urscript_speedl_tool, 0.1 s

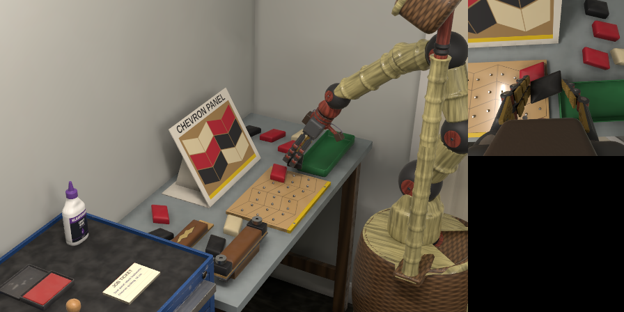R 205 1183 2133, -42 88 24, 48 -1 87, 73. Camera 1268, 0 49 87, 100 0 0

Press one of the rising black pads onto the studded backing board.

speedl(in_tool([-0.036, -0.087, 0.001, 0.00, 0.00, 0.00]), a=5)
rq_move(135)
